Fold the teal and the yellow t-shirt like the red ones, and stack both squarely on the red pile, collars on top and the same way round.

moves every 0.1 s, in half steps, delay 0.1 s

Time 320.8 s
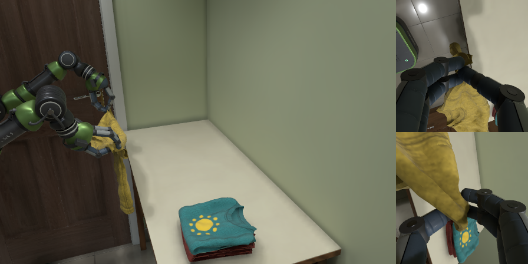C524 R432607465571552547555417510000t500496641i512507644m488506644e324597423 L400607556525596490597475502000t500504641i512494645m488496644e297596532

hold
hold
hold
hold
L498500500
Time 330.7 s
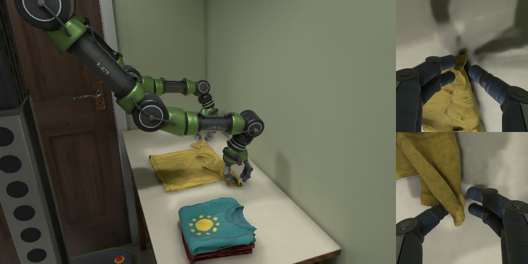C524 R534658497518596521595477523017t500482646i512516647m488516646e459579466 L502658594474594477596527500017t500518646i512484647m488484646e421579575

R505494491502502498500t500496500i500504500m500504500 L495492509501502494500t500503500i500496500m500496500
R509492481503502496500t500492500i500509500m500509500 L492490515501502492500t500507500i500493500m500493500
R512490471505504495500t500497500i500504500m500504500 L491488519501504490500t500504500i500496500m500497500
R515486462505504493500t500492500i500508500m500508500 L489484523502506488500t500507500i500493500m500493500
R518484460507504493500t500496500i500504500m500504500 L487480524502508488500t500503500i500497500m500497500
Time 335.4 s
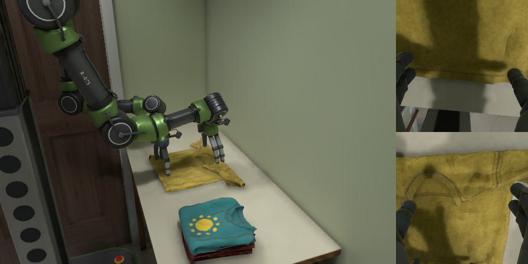C524 R509643526509599510540506408120t500431646i512568647m488568647e434591465 L460655522500600500536500407119t500569645i512432647m488432646e369597555

L498518500
L498518500
L498514500
L498510500
hold
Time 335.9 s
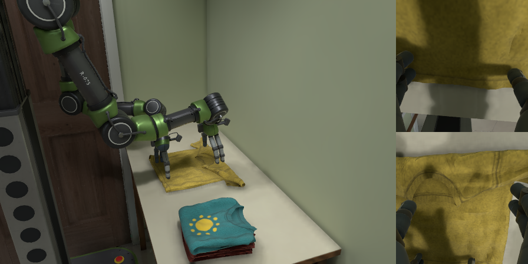C524 R509643526509599510540506408120t500431646i512568647m488568647e434591465 L460659522500600500535500406119t500569645i512432647m488432646e370597555

hold
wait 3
L498502500
L498504500
L498506500
L498508500
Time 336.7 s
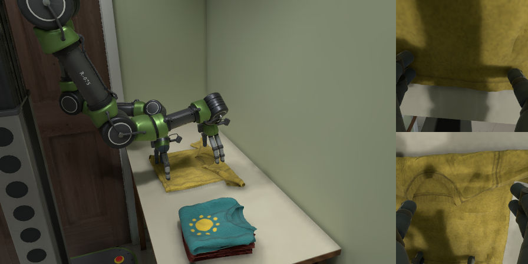C524 R509643526509599510540506408120t500431646i512568647m488568647e434591465 L460660522500600500535500406119t500569645i512432647m488432646e370597555

L498508500
L496508497
L494508497t500501500
L488506496500500500500
L482506496m500500501
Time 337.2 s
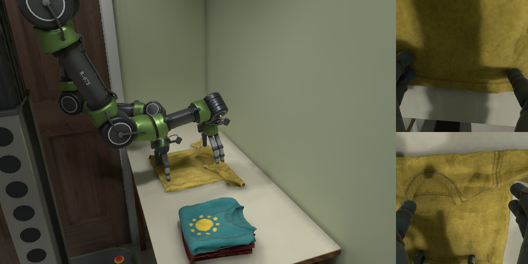C524 R509643526509599510540506408120t500431646i512568647m488568647e434591465 L460661522500600500535500406120t500569645i512432646m488432646e370597555

L475506492
L471506490m500501501
L469506490t500499500
L469506492
L469506492m500502501
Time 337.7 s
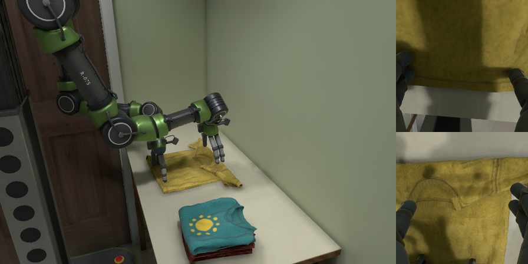C524 R509643526509599510540506408120t500431646i512568647m488568647e434591465 L457661521500600500535500406122t500570645i512431646m488431647e366597556

L469506490t500498501m500503501
L471506490i500502501
L475506492
L478506495
L482506496m500503500
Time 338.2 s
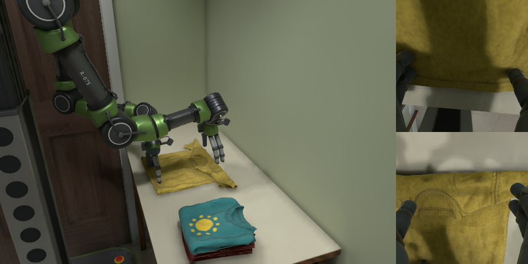C524 R509643526509599510540506408120t500431646i512568647m488568647e434591465 L452661519500600500535500406121t500569645i512432647m488431647e362597557

hold
hold
hold
R492500503 Li500502500
R484502510498500500500
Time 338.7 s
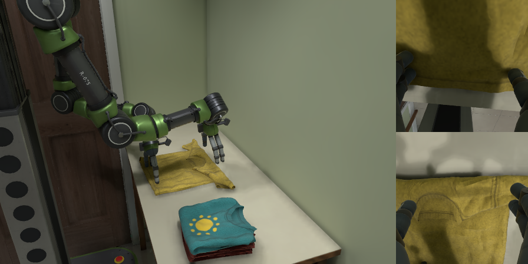C524 R509643526509599510540506408120t500431646i512568647m488568647e434591465 L450661518500600500535500406120t500569645i512432647m488433646e361596558

R473506519496502499500 Lt500498501
R466510528494502501500
R459516531494504501500
R459522531494504501500 Lt500498500m500501501
R460526525494504503500
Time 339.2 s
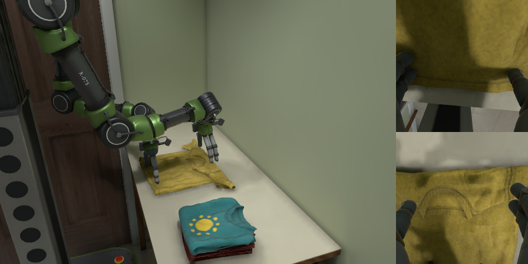C524 R503645530509599506538502408120t500431646i512568647m488568647e432592466 L450661518500600500535500406120t500569646i512432646m488433646e361596557

R463528523494504503500
R467530520494504503500
R469532518 Li500501501
R472536514498502502500
R476538511
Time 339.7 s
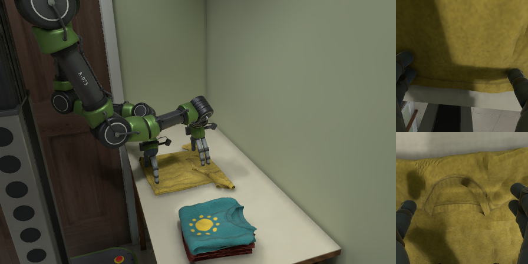C524 R496652535507600501536499407120t500431646i512568647m488568647e429593467 L450661518500600500535500406120t500569645i512432647m488432647e361596557

R481534505500500502500
R487526504500500502500
Lt500499501
hold
R498500500
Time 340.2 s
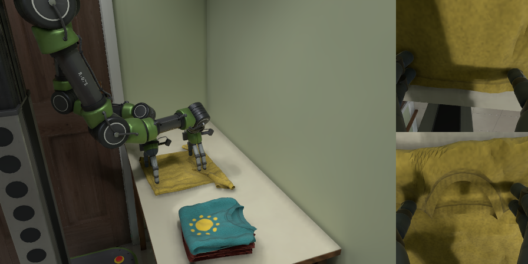C524 R493658536506600501535499406120t500431646i512568647m488568647e428593467 L450661518500600500535500406120t500569645i512432647m488432647e361596557

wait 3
R498500500 Li500501500
R498502500
hold
R500502498
R500502498 Lm500500501
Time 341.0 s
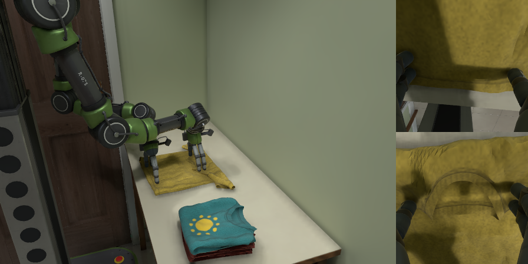C524 R493659536506600501535499406120t500431646i512568647m488568647e428593467 L450661518500600500535500406120t500569646i512432647m488432647e361596557

R500502500
R502502502 Lt500499500
R510502503500500498500 L496506501m500501500
R517502506501500496500
R523502509501500494500
